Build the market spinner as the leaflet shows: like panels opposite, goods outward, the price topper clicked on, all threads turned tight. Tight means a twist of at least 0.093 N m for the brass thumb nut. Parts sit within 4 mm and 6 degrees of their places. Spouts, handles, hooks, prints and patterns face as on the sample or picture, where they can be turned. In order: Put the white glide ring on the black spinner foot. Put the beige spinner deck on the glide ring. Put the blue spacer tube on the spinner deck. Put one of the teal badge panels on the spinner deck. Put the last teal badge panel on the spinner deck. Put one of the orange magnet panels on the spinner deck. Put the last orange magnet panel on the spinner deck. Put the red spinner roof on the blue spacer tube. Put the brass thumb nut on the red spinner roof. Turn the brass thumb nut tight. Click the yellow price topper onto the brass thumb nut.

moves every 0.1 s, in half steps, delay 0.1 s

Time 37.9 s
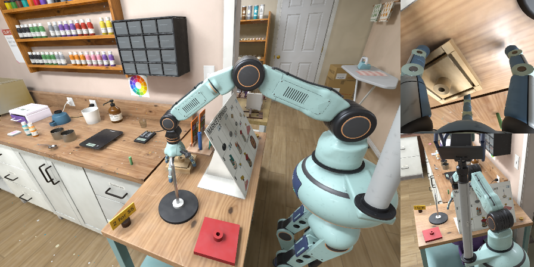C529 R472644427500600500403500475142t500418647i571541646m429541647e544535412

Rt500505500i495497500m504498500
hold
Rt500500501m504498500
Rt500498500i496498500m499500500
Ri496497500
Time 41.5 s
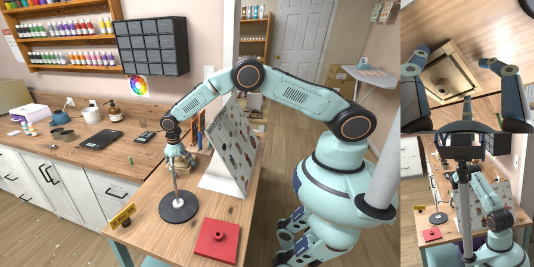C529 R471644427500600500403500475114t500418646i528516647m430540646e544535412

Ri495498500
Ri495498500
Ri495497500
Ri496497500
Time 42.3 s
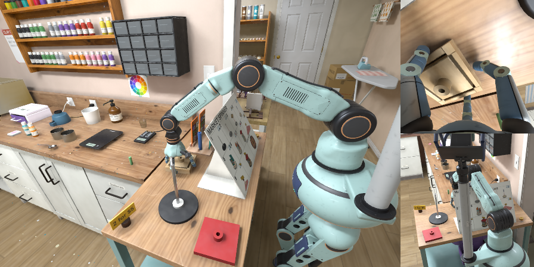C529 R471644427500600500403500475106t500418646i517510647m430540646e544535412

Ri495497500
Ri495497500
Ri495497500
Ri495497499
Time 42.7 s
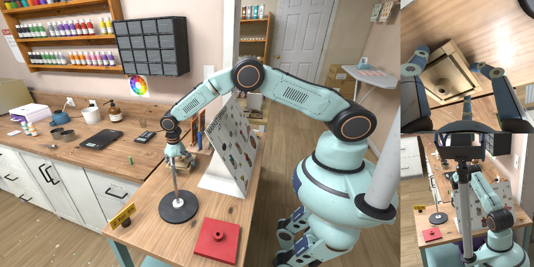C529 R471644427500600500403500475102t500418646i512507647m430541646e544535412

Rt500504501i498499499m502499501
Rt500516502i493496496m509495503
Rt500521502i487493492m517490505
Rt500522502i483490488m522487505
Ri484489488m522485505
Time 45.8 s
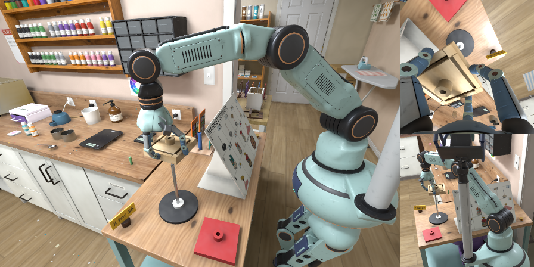C529 R471580366500600500400500497095t500426646i508508646m432543646e557513383

R498504486
Ri485492491m519488505
hold
hold
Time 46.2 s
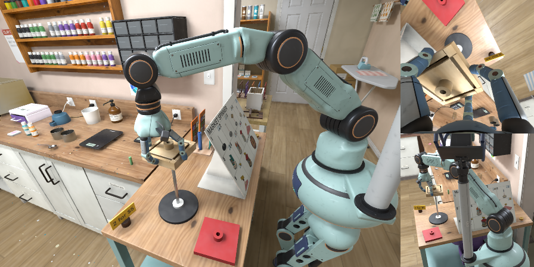C529 R470581363500600500400500498095t500426646i508508646m432543646e555515381

R502504501
R504508500502500501500
R504512500
R502518501
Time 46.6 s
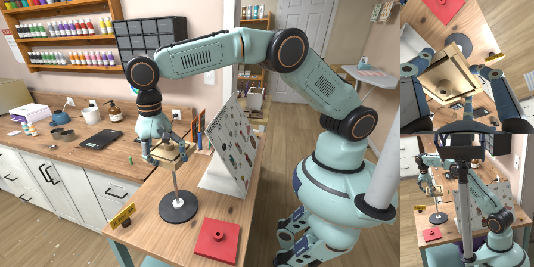C529 R471583363500600500400500498095t500426646i508508646m432543646e556515381

R500526500
R500530500
R500526500
R502520501
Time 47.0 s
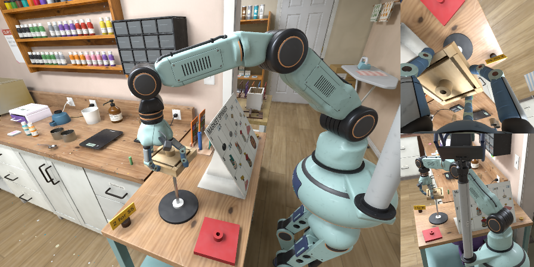C529 R470589363500600500400500498095t500426646i508508646m432543646e555515381

R502510501i484492491m520489506
hold
hold
Rt500514502i484491490m521487505
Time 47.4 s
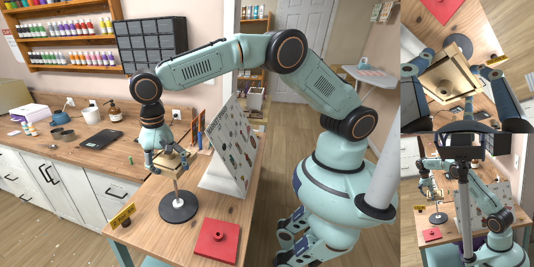C529 R471591363500600500400500498095t500427646i508509647m432545646e555515381

R500502500
R500506500
R500508500i484492490m519487505
R502508501
R502508501
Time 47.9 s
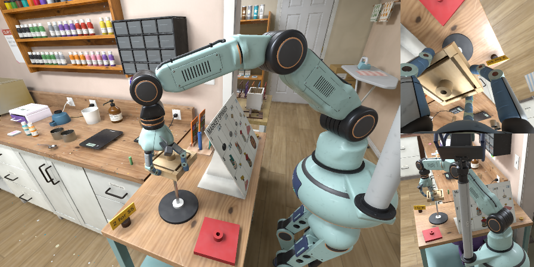C529 R471592363500600500400500498095t500427646i508509647m433544646e555516381

R500508500
R500506500
R500504500
hold
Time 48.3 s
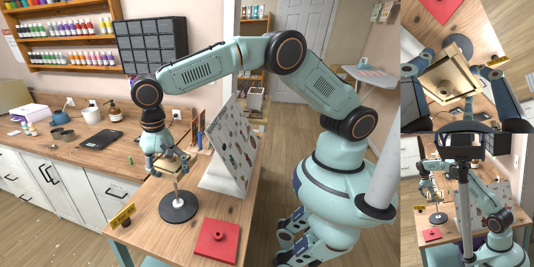C529 R471594363500600500400500498095t500427646i508509647m432544646e555516381

hold
Ri483492490m520488505
hold
R500500500
R500508500
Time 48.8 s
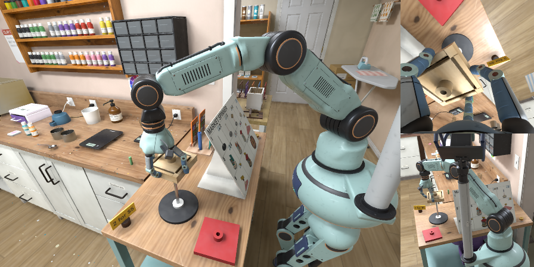C529 R471594363500600500400500498095t500427646i508510647m432544646e555516381

R500520500
R500538500i484492491m521489506
R500554500
R500564500
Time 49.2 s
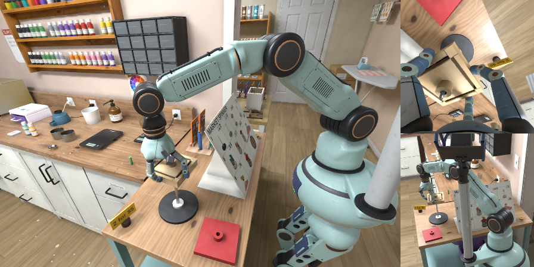C529 R471601363500600500400500498095t500427646i508510647m432545646e554517381

R500566500i483492490m523487506
R500568500
R500566500
R500566500i484492490m520488505
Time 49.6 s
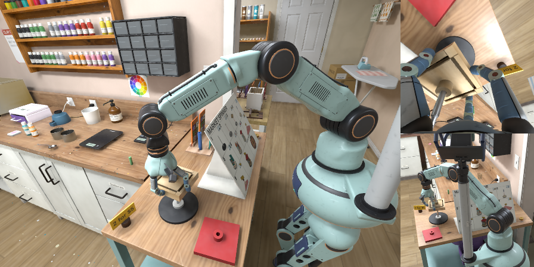C529 R471615363500600500400500498095t500427646i507510647m433545646e551521380

R500566500
R500566500
R500564500
R500556500
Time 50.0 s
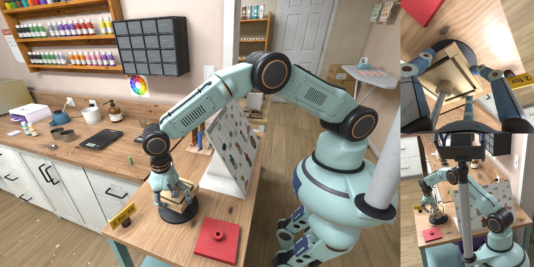C529 R471630363500600500400500498095t500427646i507510647m433545646e547527380

R502540501
R502524501m521487506
R500516500
R500506500m520487506
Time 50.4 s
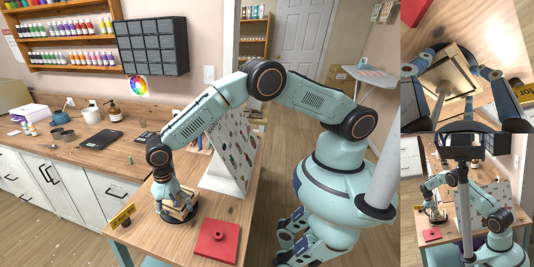C529 R471638363500600500400500498095t500427646i507510647m433545646e545532379

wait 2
R500500500500500500500t500509502i488494493m516490505
Rt500503501i496498498m505497502
Rt500499500i501501500m499501500
Rt500497500i503502500m498501500
Rt500495499i504502499
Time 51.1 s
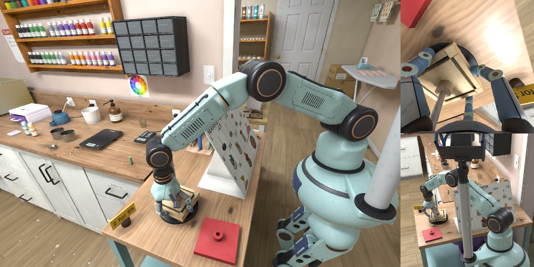C529 R471639363499600500400499498097t500426646i508510647m432546645e545532379

Rt500490499i527513499m499497501
Rt500493500i545522499m499495501
Ri550525500m500496501
Rt500500501i538519500m500495501
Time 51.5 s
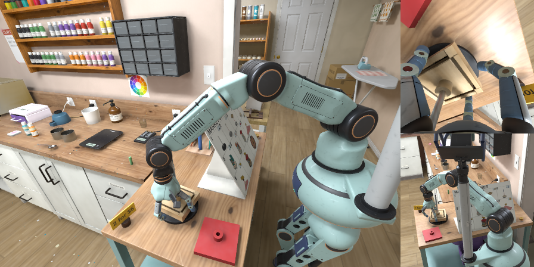C529 R470639363500600500400500498121t500416645i531521647m429545646e545532379

Rt500501501i523511498m500495501
Ri510505499
Rt500501501m501495502
hold
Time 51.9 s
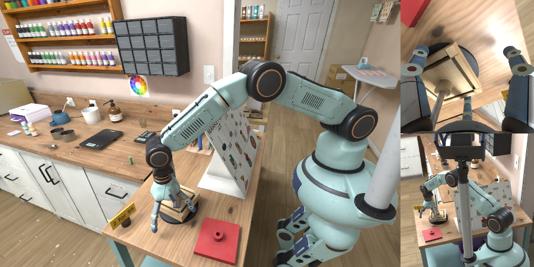C529 R470639363500600500400500498142t500417646i570541647m428543646e544533379

R499500502t500501500m502494502
R496500505m503494502
hold
Rm503496502
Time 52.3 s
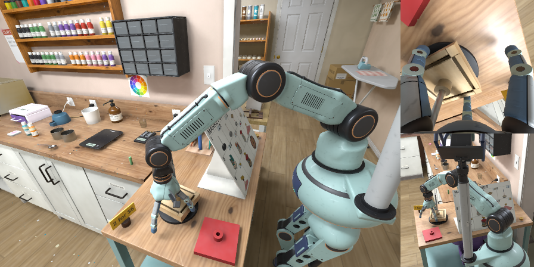C529 R470639364500600501400500498142t500418647i571541647m428541646e544533379

hold
Rm503497501
R500500500
R500488500
R498474499t500506500i495497500m501499501
R487458500498502504500t500512500i490494500m500501500
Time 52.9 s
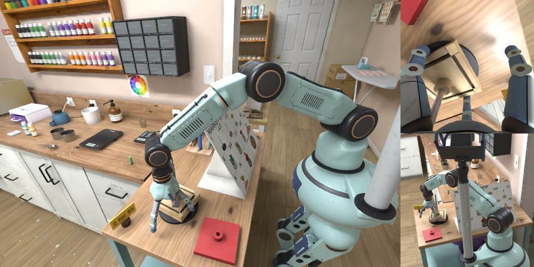C529 R470638364500600501400500498142t500418646i571541647m430540647e544533379

R471448501497506510500t500512500
R452446508496510518500t500509500i492495499
R438448514493512528500t500506500i491495500
R438456523493514532500t500505500i491494500
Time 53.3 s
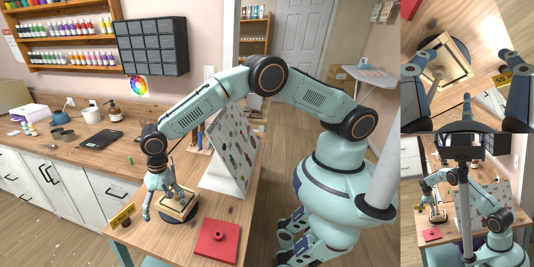C529 R463628364492600499400492502130t500431647i560535647m430540647e546529381

R444464533492516534500t500504500i490494500
R452468550493518532500t500504500i491494500
R462472566493520528500t500504500i490494500
R479476585496522518500t500505500i490494500
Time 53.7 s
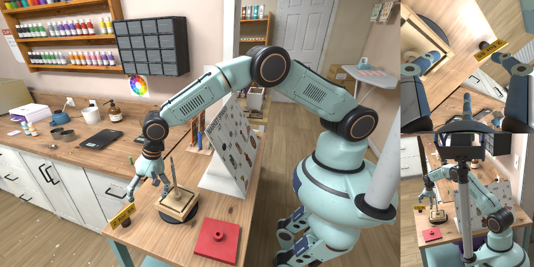C529 R450619372469595496406470515117t500437647i548528647m430540647e549524385

R500480598497524507500t500505500i490494500
R519484603497524501500t500505500i490494500
R533488602498520499500t500505500i489494500
R544492603499520497500t500505500i489494500
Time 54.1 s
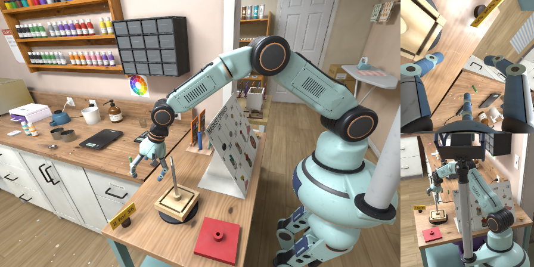C529 R449614392461592499413463532104t500443647i537521647m430540647e552518394

R551494602499520497500t500505500i489494500
R555494598501518498500t500505500i495497500
R559496595502516496500t500505500i495497500
R561496594502516496500t500505500
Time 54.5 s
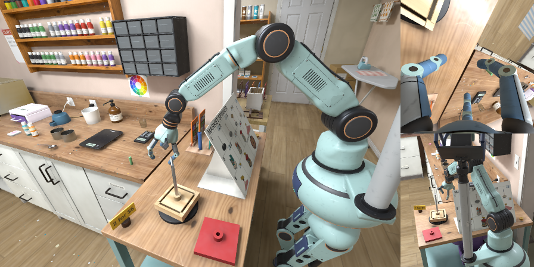C529 R460613414462592504418464544091t500450647i525514647m430540647e558511403

R562498592501516494500t500511500
R563498590499516488500t500512500
R561498589497516483500t500512500
R562500592496516476500t500513500
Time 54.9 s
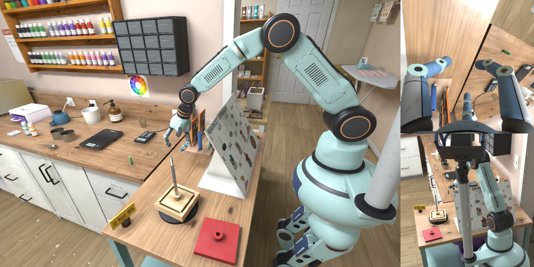C529 R473612434467594508422468553082t500461647i522513647m430540647e565506411

R560500591492516470500t500502499i497498498m504498501
R562502592489516468500t500505498i492495496m512493503
R559504589490514471500t500504500i501501500m508496500
R554504581491512478500t500504500i503502501m507496498
